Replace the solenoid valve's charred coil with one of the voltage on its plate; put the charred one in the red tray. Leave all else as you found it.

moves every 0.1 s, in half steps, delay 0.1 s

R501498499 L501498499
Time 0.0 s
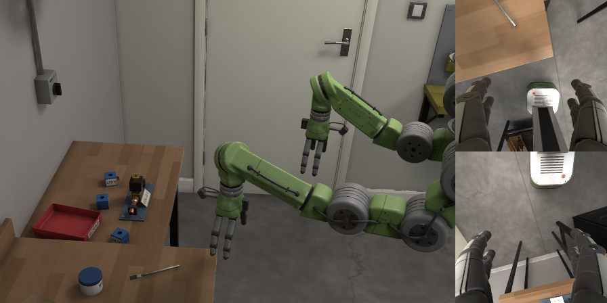C532 R580738619500600500466500406126t518426647i518574647m482574647r482426647e647703591 L513749538500600500534500594126t518574647i518426647m482426647r482574647e583702509

B501499500
B505498501
R503500500 B510495502
B515493502
B520490502
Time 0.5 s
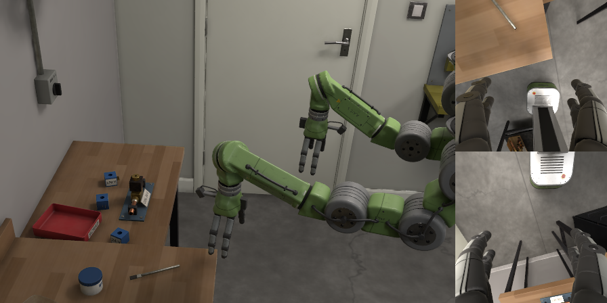C532 R578737621500600500467500406126t518426647i518574647m482574647r482426647e643703594 L510749539500600500533500594126t518574647i518426647m482426647r482574647e580702512

B525488503
B529486504
B533484505
B537482506
B540481506
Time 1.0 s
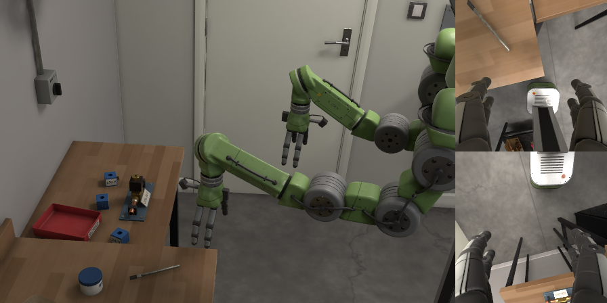C532 R563737633500600500468500405126t518426647i518574647m482574647r482426647e630703606 L497749550500600500532500595126t518574647i518426647m482426647r482574647e567702523

B544479506
B547477507
L501500501 B550476507
B552475507
B554475507
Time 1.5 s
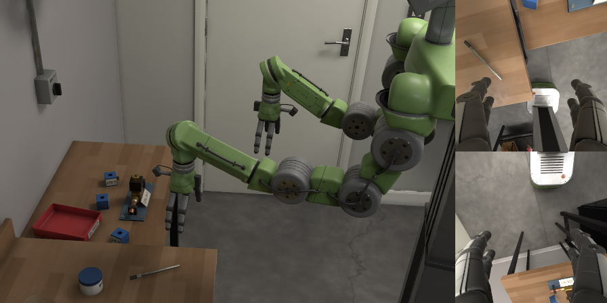C532 R540738651500600500471500404126t518426647i518574647m482574647r482426647e607703625 L476749566500600500529500596126t518574647i518426647m482426647r482574647e547702541

B555474508
B556473508
B556473508
B556473508
B556473508
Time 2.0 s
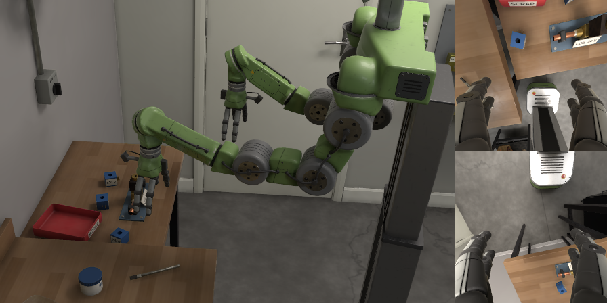C532 R512738670500600500474500404126t518426647i518574647m482574647r482426647e581703647 L451749584500600500526500596126t518574647i518426647m482426647r482574647e523702561

B555473508
B554474508
B552475508
B550476507
B548477507
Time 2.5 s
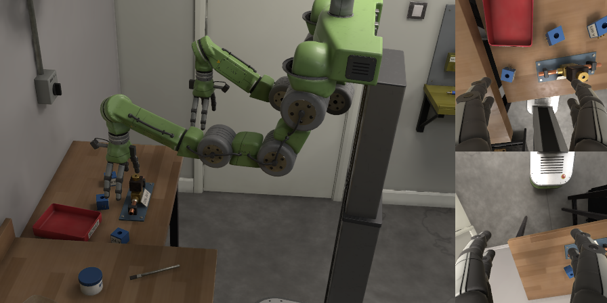C532 R485738689500600500476500403126t518426647i518574647m482574647r482426647e555703667 L427749600500600500524500597126t518574647i518426647m482426647r482574647e500702579

B545479506
B541481506
B537482505
B534484505
B530486505
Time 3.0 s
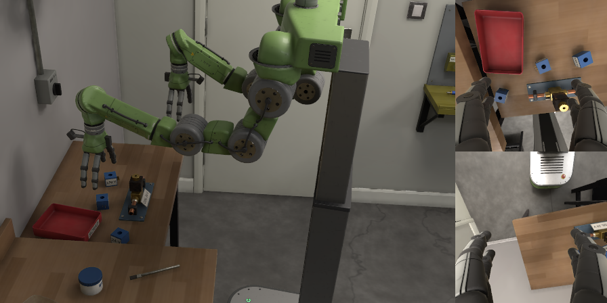C532 R465738702500600500478500402126t518426647i518574647m482574647r482426647e535702681 L408749612500600500521500598126t518574647i518426647m482426647r482574647e482702593

B525488504
B520490503
B516492502
B511494501
B506497501
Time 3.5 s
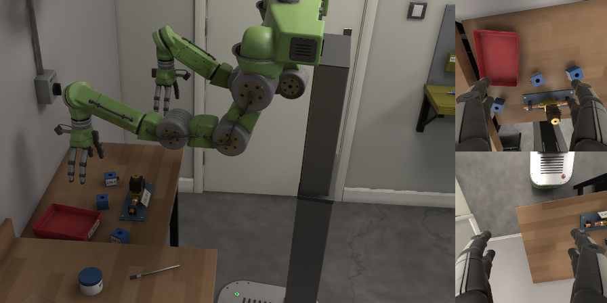C532 R455738708500600500480500402126t518426647i518574647m482574647r482426647e525702688 L399749617500600500520500598126t518574647i518426647m482426647r482574647e473702599

hold
hold
hold
hold
hold
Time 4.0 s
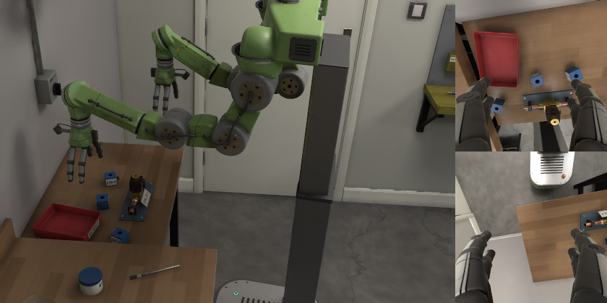C532 R455737707500600500480500402126t518426647i518574647m482574647r482426647e524703688 L399749617500600500520500598126t518574647i518426647m482426647r482574647e472702599

hold
hold
hold
hold
R500500483t500502500i500498500m500498500r500502500 L510498485500494500500t500498500i500502500m500502500r500498500
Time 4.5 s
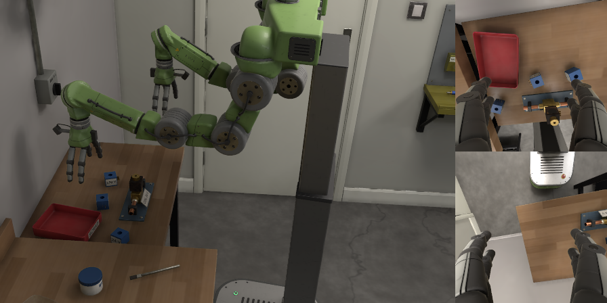C532 R455738708500600500480500402126t518426647i518574647m482574647r482426647e524703688 L399749617500600500520500598126t518574647i518426647m482426647r482574647e472702599

R495504466t500508500i500492500m500492500r500508500 L516498468500486500500t500492500i500508500m500508500r500492500
R488508445t500512500i500488500m500488500r500512500 L526498446500478500500t500488500i500512500m500512500r500488500
R482510425t500511500i500489500m500489500r500511500 L533498431500470500500t500489500i500511500m500511500r500489500
R479512411t500508499i500490499m500490499r500511499 L537498418500466500500t500492500i500511500m500511500r500489500
R479514405t500505500i500489500m500489500r500511500 L540498413500464500500t500494500i500511500m500511500r500489500
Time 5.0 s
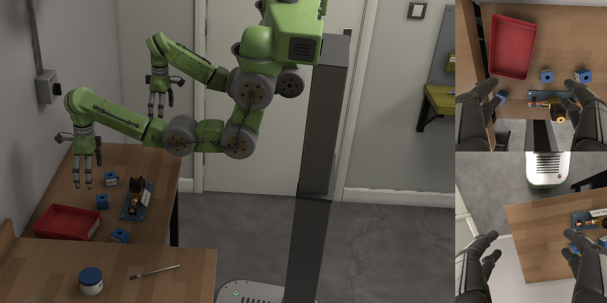C532 R450740692500600500480500402102t518441647i518559647m482559647r482441647e522705684 L405749602500600500498500600103t518560647i518441647m482441647r482559647e480706592

R479514405t500505500i500489500m500489500r500511500 L540498413500464500500t500495500i500511500m500511500r500489500
R478514407t500506500i500488500m500488500r500512500e476506473 L540498415499464499500t500495500i500511500m500511500r500489500
R479514408t500508500i500489500m500489500r500511500e479494473 L539498420500464497500t500493500i500511500m500511500r500489500e516502485
R479514408t500508500i500489500m500489500r500512500 L536498425499466499500t500492500i500511500m500511500r500489500
R478514407t500509500i500488500m500488500r500512500 L529498441500474500500t500491500i500504500m500504500r500496500
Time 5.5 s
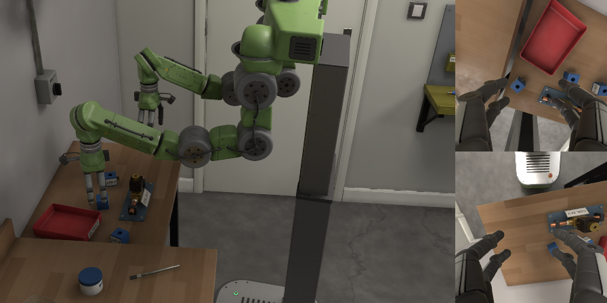C532 R444744666501600501480501402075t518451647i518542647m482542647r482459647e516706677 L415749580499600500465499594076t518549647i518458647m482458647r482542647e489709583

R478514407t500509500i500488500m500488500r500512500 L520500461499480499500t500491500i500504500m500504500r500496500
R478514407t500509500i500488500m500488500r500512500 L510500482499472499500t500491500e503492494
R478514409t500510500i500488500m500488500r500512500 L504502496499456499500t500495499i500514498m500514498r500486498e501496499
R478512415t500512500i500489500m500489500r500507500e471488462 L501502501500438500500t500499500i500501500m500501500r500499500e497502500
R481510421t500512500i500494500m500494500r500506500e473480464 L501500501500424500500t500499500i500498500m500498500e497502500
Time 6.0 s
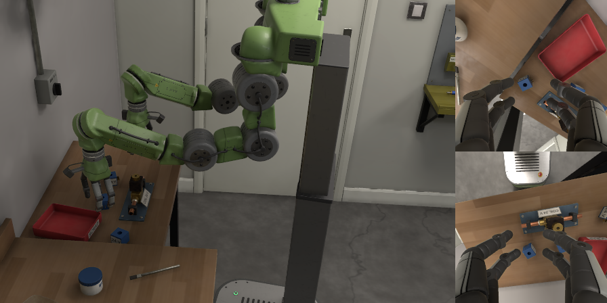C532 R437749641501600501480501402041t518467647i518524647m482524647r482476647e506708666 L417750574500600500434500575056t518539646i518467646m482467646r482533646e491709582

R488506439t500512500i500496500m500496500r500504500 L503498500500418500500
R495506460t500503499i500493498m500493498r500507498 L506504503500418500500e497506500
R496500482t500512496i500479492m500479492r500521492 L503500503500430500500
R500500497t500504500i500501500m500501500r500500501 L503502503500446500500e496502499
Rt500508498i500494498m500494498r500507498 L503500503500470500500
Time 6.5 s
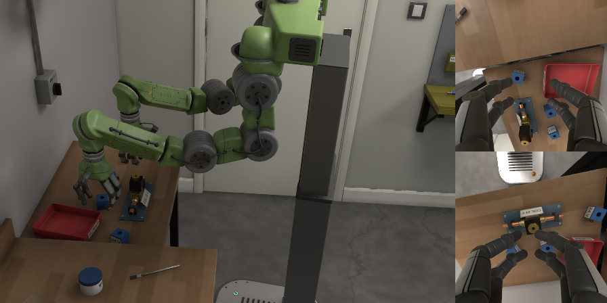C532 R434750630500600500480500402011t518482645i518509643m482509643r482490643e503706662 L417750574500600500402500517060t518538647i518462647m482462647r482538647e491710582

Rt500498502i500511504m500511504r500490504
Ri500507502m500507502
Rr500492502
hold
hold
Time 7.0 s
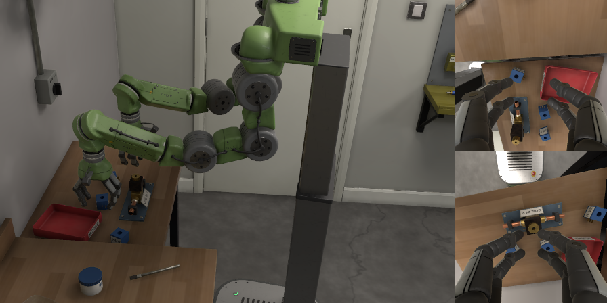C532 R434750631500600500480500402023t518480647i518520646m482520646r482480647e503706662 L417750574500600501401500513060t518538647i518462647m482462647r482538647e491710582

hold
hold
hold
R504496504 L506496503
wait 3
R504506499500504500500
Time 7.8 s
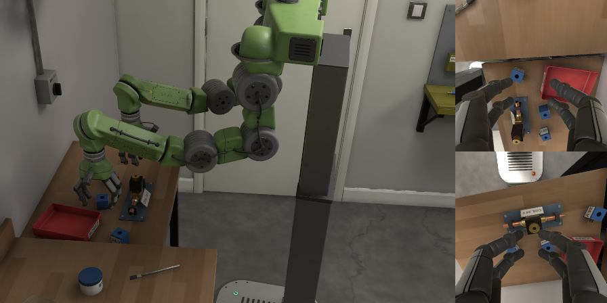C532 R435750631500600500480500402023t518480647i518520646m482520646r482480647e503706662 L418750574500600501401500513060t518538647i518462647m482462647r482538647e492710582

R506514497500510500500
R509522494500518500500
R510528493500522500500
R509526494500520500500
R509518497499518501500
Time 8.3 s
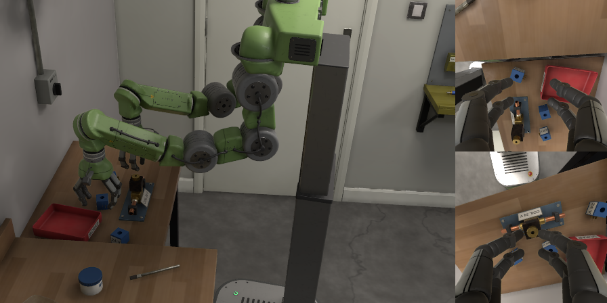C532 R436755629500600500467500406023t518480647i518520646m482520646r482480647e504710661 L418750574500600501401500513060t518538647i518462647m482462647r482538647e491710582

R506510500499528501500
R504504501500546500500
R501500501500566500500
R501502501500582500500
R501502501500588500500 L501498501
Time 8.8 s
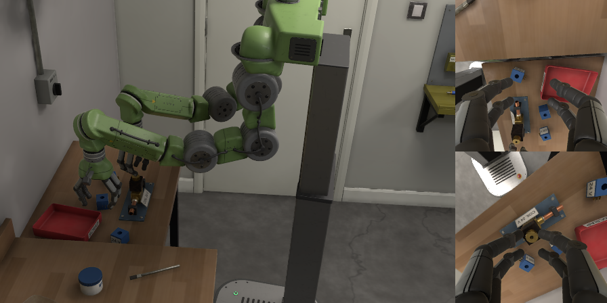C532 R436758629500600500430500428023t518480647i518520646m482520646r482480647e504714661 L418750574500600501401500513060t518538647i518462647m482462647r482538647e491710582

R503502503500588500500
R504502501500590500500
R501502501501588501500
R503502500501572501500
R503500500499556501500
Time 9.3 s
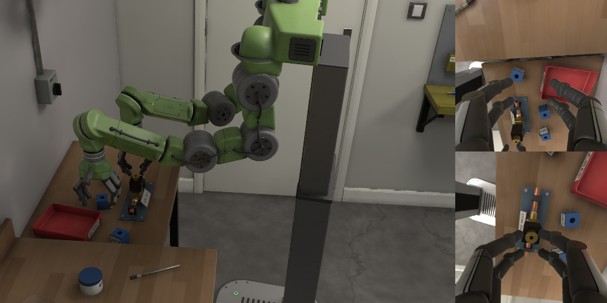C532 R436759629500600501400500502023t518480647i518520646m482520646r482480647e503718661 L418750574500600501401500513060t518538647i518462647m482462647r482538647e491710582

R504500501499532501500
R503500503500510500500
hold
hold
hold
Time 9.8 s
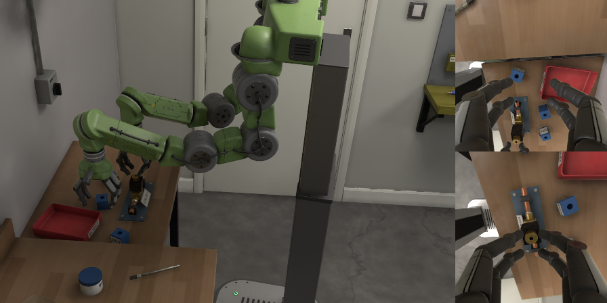C532 R436759629500600500402500521023t518480647i518520646m482520646r482480647e503718661 L418750574500600501401500513060t518538647i518462647m482462647r482538647e491710582

R503500503500506500500
R503504503500512500500
R501508501499520501500
R501510501499526501500
R503510500500526500500
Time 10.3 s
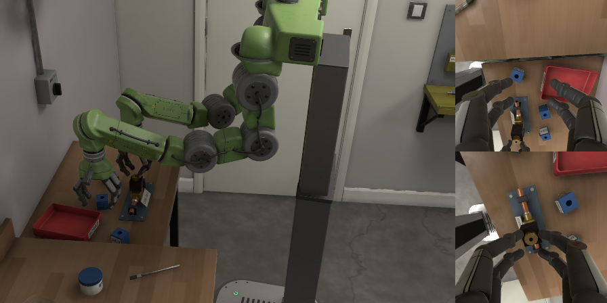C532 R436761629500600500406500535023t518480647i518520646m482520646r482480647e504720661 L418750574500600501401500513060t518538647i518462647m482462647r482538647e491710582

R503508500500520500500t500503500i500498500m500498500r500503500
R503514500500512500500t500505500i500496500m500496500r500505500
R503518503t500505500i500496500m500496500r500505500
Rt500505500i500496500m500496500r500505500
R503502503t500505500i500496500m500496500r500505500
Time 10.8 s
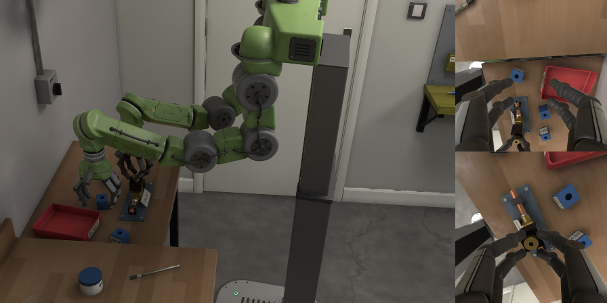C532 R436765629500600500410500544014t518486647i518516646m482516646r482485647e504722661 L418750574500600501401500513060t518538647i518462647m482462647r482538647e491710582

Rt500505500i500496500m500496500r500505500
Rt500505500i500496500m500496500r500505500
Rt500505500i500496500m500496500r500505500
Rt500500499i500495500m500495500r500506500
R501498501500496500500t500499499i500495500m500495500
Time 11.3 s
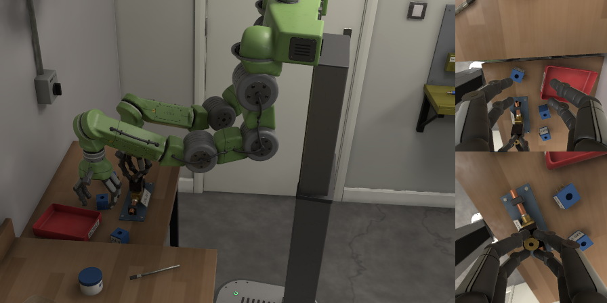C532 R436765629500600500410500544003t518491647i518510647m482510646r482492647e504722661 L418750574500600501401500513060t518538647i518462647m482462647r482538647e491710582

R501498501500472500500i500495500m500495500r500504500
R503498503500446500500t500501500i500498499m500499499r500502499
R503498503500418500500t500507497i500491495m500491495r500511494
R504498501500400500500t500512495i500484491m500485492r500518490
R504498501500392500500t500509496i500485493m500486493r500516492
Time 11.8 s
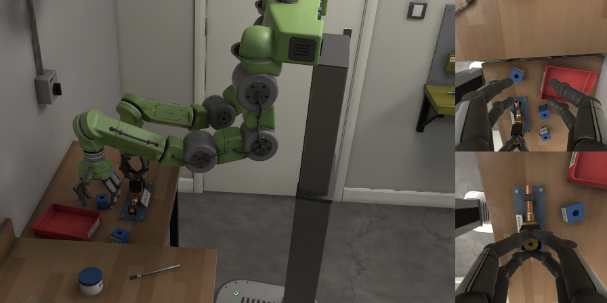C532 R436765629500600500401500488000t519494645i518506645m482507646r482495646e504720661 L417750574500600501401500513060t518538647i518462647m482462647r482538647e491710582

R503496503500390500500t500509496i500485493m500484492r500517491
R503496503500388500500t500510495i500483491m500482491r500520490
R503498503500388500500t500512494i500480489m500480489r500522488
R503498503500390500500t500513493i500478488m500478488r500524486
R503496503500390500500
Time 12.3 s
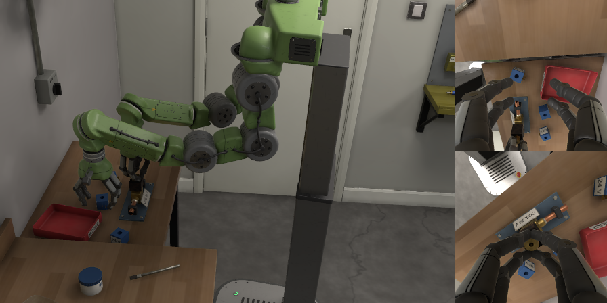C532 R436765629500600500459500409000t519495645i518506645m482506645r482496646e505718662 L418750574500600501401500513060t518538647i518462647m482462647r482538647e491710582

R501496501500388500500
R501498501500388500500
R504496501500390500500
R504496501500390500500
R503498503500388500500
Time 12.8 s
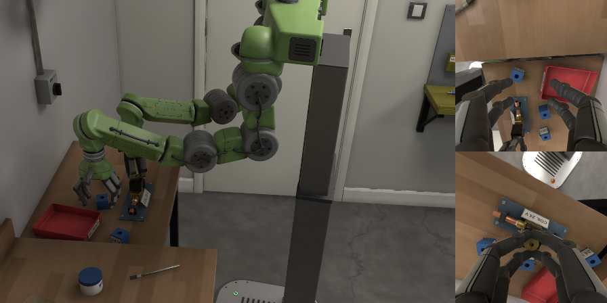C532 R436764629500600500558500418000t519495645i518506645m482506645r482496646e505714662 L417750574500600501401500513060t518538647i518462647m482462647r482538647e491710582

R503498503500388500500
R504498501500390500500
R504498501500390500500
R503498503500390500500
R503498503500388500500m500478488
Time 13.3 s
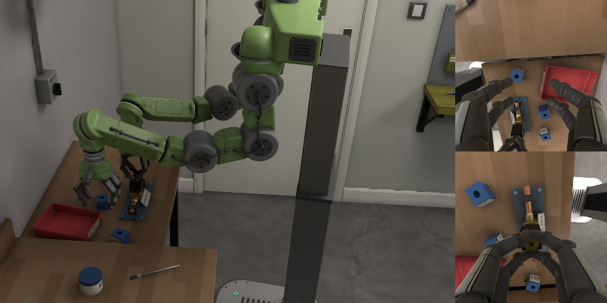C532 R436764629500600500600500508000t519495645i518505645m482506645r482496646e506711662 L418750574500600501401500513060t518538647i518462647m482462647r482538647e491710582

R503496503500388500500
R503496503500390500500
R503498503500390500500
R503498503499390501500
R503498503499390501500
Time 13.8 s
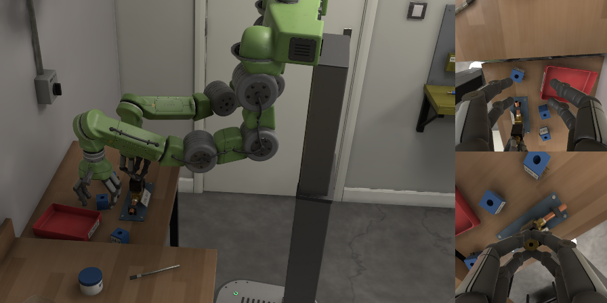C532 R436764629500600500544500590000t519495645i518505645m482506645r482496646e506707662 L418750574500600501401500513060t518538647i518462647m482462647r482538647e491710582

R503496503500390500500
R503496503500388500500
R503498503500388500500
R503498503500390500500
R503496503500392500500
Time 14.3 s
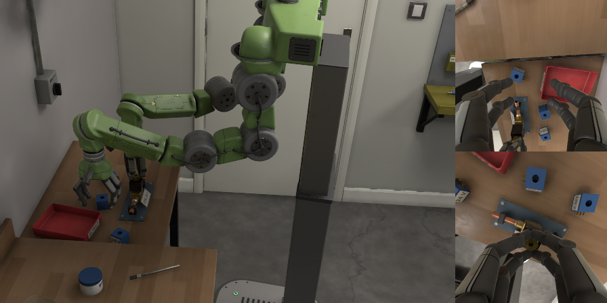C532 R436764629500600500445500584000t519495645i518505645m482506645r482496646e506703662 L418750574500600501401500513060t518538647i518462647m482462647r482538647e491710582

R503496503500408500500
R503498503500430500500i500479488
R503498503499460501500t499506496i500487492m500486492r500515491
Rt499494500i500502499m500502499r500498498e497486500 Le497502500
R503498503500498500500t499486502i500513501m500513501r500486500
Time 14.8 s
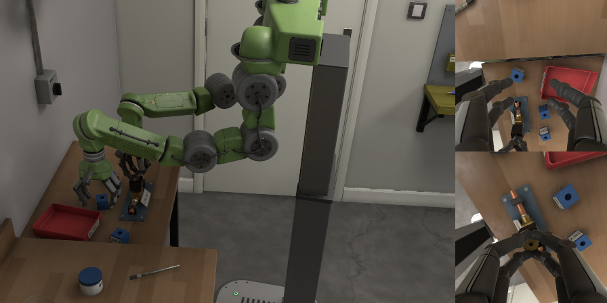C532 R436764629500600500410500544000t519493644i518506645m482507645r482495646e507700662 L418750574500600501401500513060t518538647i518462647m482462647r482538647e491710582

Rt500487502i500514502m500513502r500485501
Rt500490502i500514502
Rt500497501i500506501
R503498500500504500500t500499500m500502500
R503498500500526500500
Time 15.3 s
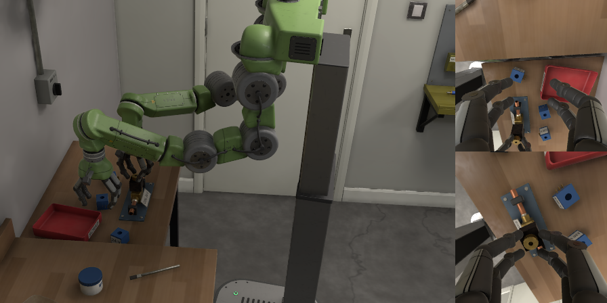C532 R436764629500600500410500544025t518480647i518520647m482519647r482480647e506699662 L418750574500600501401500513060t518538647i518462647m482462647r482538647e491710582

R501498501500554500500
R501498501500582500500
R501496501500602500500
R504496501500608500500
R504498501500610500500
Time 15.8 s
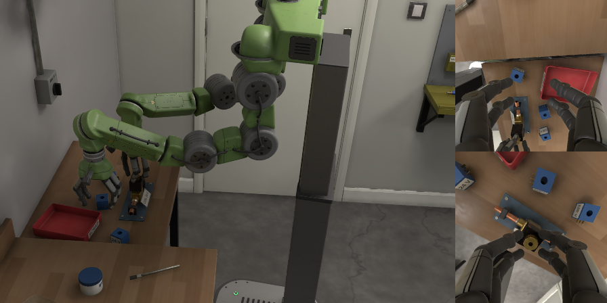C532 R436764629500600500467500594025t518480647i518520647m482520647r482480647e506702662 L418750574500600501401500513060t518538647i518462647m482462647r482538647e491710582

R503500503500610500500
R501498501500612500500
R501498501501610501500
R501500501501610501500
R504500501500612500500
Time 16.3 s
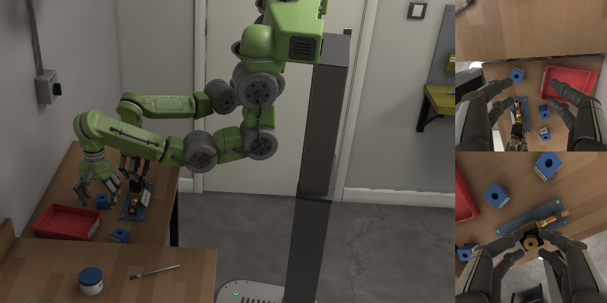C532 R436764629500600500564500577025t518480647i518520647m482520647r482480647e506707662 L418750574500600501401500513060t518538647i518462647m482462647r482538647e491710582

R504500501500612500500
R503498503500610500500
R501498501500610500500
R501498501500610500500
R503500500500612500500
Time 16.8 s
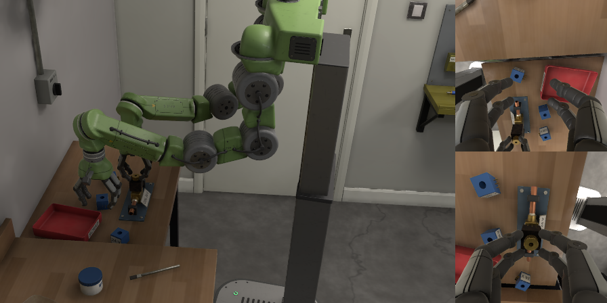C532 R436764629500600500599500484025t518480647i518520647m482520647r482480647e505712662 L418750574500600501401500513060t518538647i518462647m482462647r482538647e491710582

R503500500500610500500
R503498503500610500500
R503498503500610500500
R501500501500612500500
R501498501500612500500
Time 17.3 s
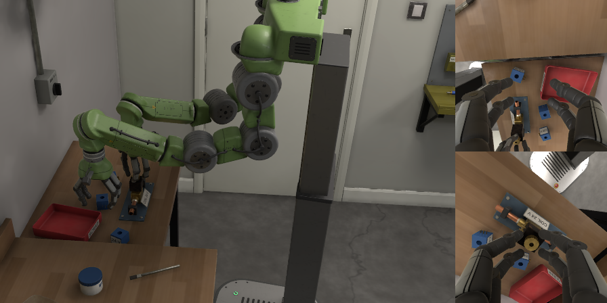C532 R436764629500600500536500407025t518480647i518520647m482520647r482480647e505716662 L418750574500600501401500513060t518538647i518462647m482462647r482538647e491710582

R504498501500610500500
R503498503500610500500
R503500500500610500500
R501500501500610500500
R501498501500610500500t500503500i500497500m500497500r500503500
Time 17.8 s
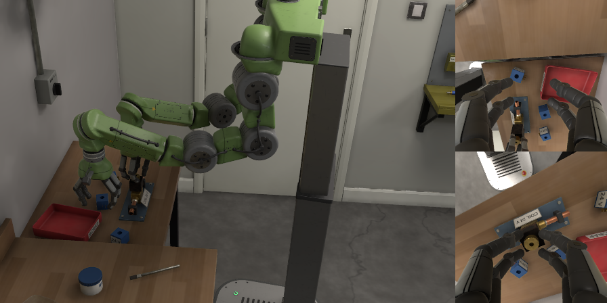C532 R436764629500600500438500421025t518480647i518520647m482520647r482480647e504719661 L418750574500600501401500513060t518538647i518462647m482462647r482538647e491710582

R503498503500610500500t500505500i500495500m500495500r500505500
R504498501500612500500t500505500i500495500m500495500r500505500
R504500501500612500500t500505500i500494500m500495500r500505500
R501500501500608500500t500505500i500494500m500495500r500505500
R501500501500590500500t500505500i500494500m500495500r500505500
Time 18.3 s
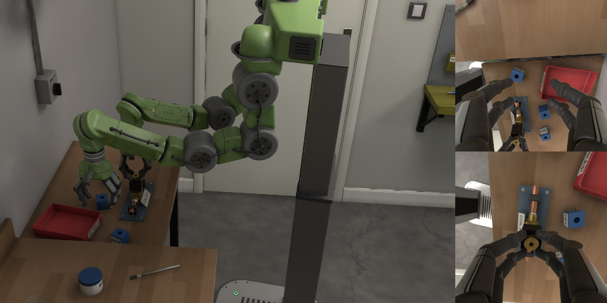C532 R436764629500600500401500513010t518487647i518513647m482513647r482486647e503722661 L418750574500600501401500513060t518538647i518462647m482462647r482538647e491710582

R501500501500568500500t500505500i500494500m500494500r500505500
R503500503501540501500t500505500i500494500m500494500r500505500
Rt500505500i500494500m500494500r500505500
Rt500501499i500498499m500498499r500502499
Rt500506498i500492497m500493497r500507497
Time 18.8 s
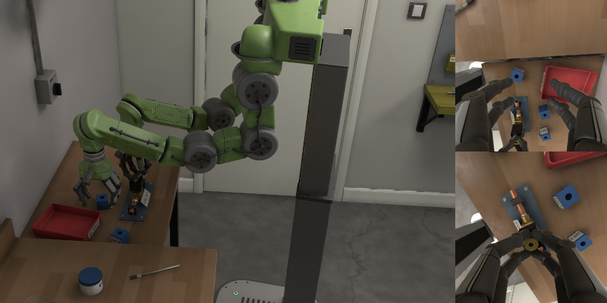C532 R436765629500600501410500544000t519492647i518507648m482507647r482492647e503723661 L418750574500600501401500513060t518538647i518462647m482462647r482538647e491710582

R503498503499494501500i500491496m500492496r500508497
R503498503499472501500t500506498
R503498503500446500500t500506497i500491496m500492497r500508497
R504498501500420500500t500507497i500490496m500490496r500509496
R504498501500400500500t500508496i500488494m500489495r500510495
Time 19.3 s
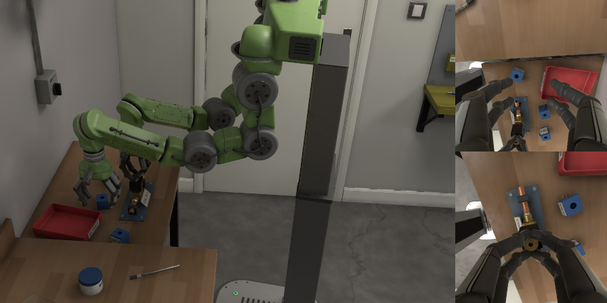C532 R436765629500600500400500508000t519494647i518506647m482505647r482494647e504723661 L418750574500600501401500513060t518538647i518462647m482462647r482538647e491710582

R503498503500390500500
R503498503500390500500i500487494m500488495r500512495
R503496503500390500500t499509496i500486493m500487494r500513494
R503496503500388500500i500485493m500486493
R503498503500388500500
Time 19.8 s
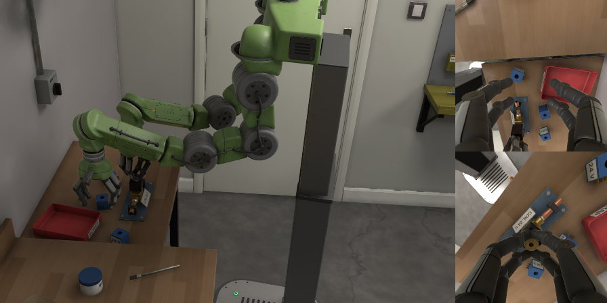C532 R436765629500600500442500419000t519495646i518506647m482505647r482494646e504720661 L418750574500600501401500513060t518538647i518462647m482462647r482538647e491710582

R503498503500390500500r500513494
R503498503500390500500
R503498503500388500500
R503498503500388500500
R504498501500390500500
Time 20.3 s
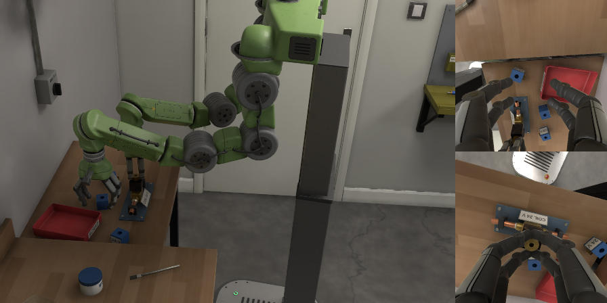C532 R436764629500600500540500408000t519495646i518506647m482505646r482494646e505717662 L418750574500600501401500513060t518538647i518462647m482462647r482538647e491710582

R503498503500390500500
R503496503500388500500
R503496503500388500500
R503498503499390501500
R503498503499390501500
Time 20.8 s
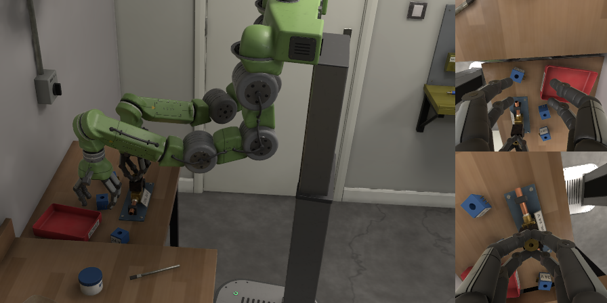C532 R436764629500600500599500488000t519495646i518506647m482505646r482494646e505714662 L418750574500600501401500513060t518538647i518462647m482462647r482538647e491710582

R503496503500388500500
R503496503501390501500
R503498503499390501500
R503498503499388501500
R503498503500388500500
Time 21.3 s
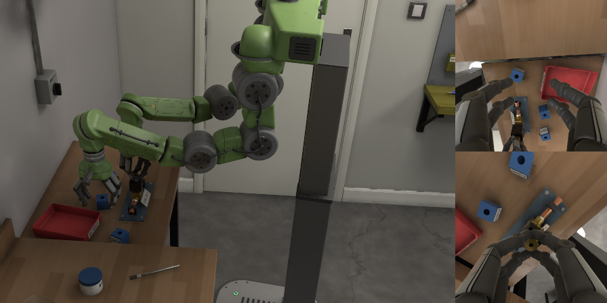C532 R436764629500600500561500579000t519495646i518506647m482505646r482494646e506711662 L418750574500600501401500513060t518538647i518462647m482462647r482538647e491710582

R503496503500390500500
R501496501500390500500
R501498501499388501500
R503496503499388501500
R503496503500390500500
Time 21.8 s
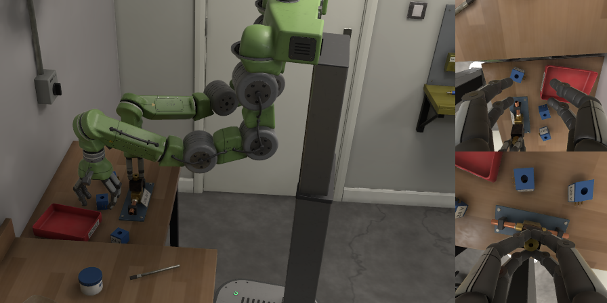C532 R436764629500600500463500593000t519495647i518506647m482505646r482494646e506707662 L418750574500600501401500513060t518538647i518462647m482462647r482538647e491710582

R503498503500392500500
R504498501500408500500
R503498503500430500500m500487494
R503498503500460500500t500503497i500492495m500493496r500507496
Rt500493499i500505499m500506499r500495499
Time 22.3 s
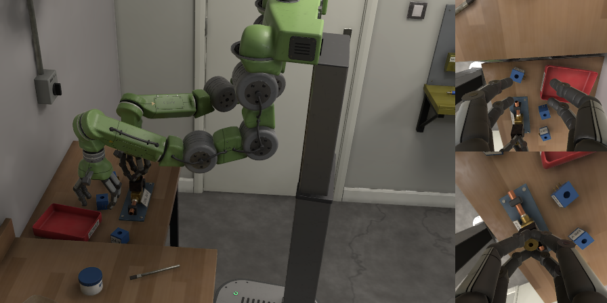C532 R436764629500600500410500544000t519494646i518506647m482505646r482494646e506703662 L418750574500600501401500513060t518538647i518462647m482462647r482538647e491710582

Rt500487500i500513500m500514500r500487500
R503496503499500501500t499487501i500514501m500514501r500487501
Ri500512501
Rt500497500i500505500
R503500500500506500500
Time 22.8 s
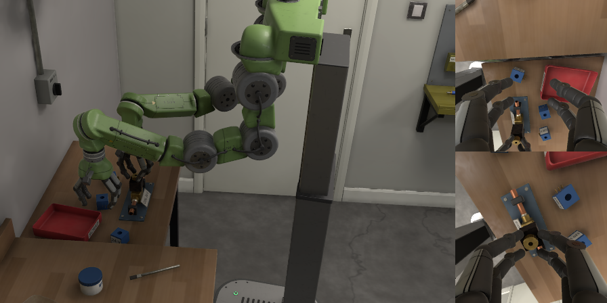C532 R436764629500600500410500543024t518480647i518520647m482519647r482481647e506704662 L418750574500600501401500513060t518538647i518462647m482462647r482538647e491710582

R503500500500528500500
R503498500500554500500
R501496501500580500500
R501496501500600500500
R503498503500610500500
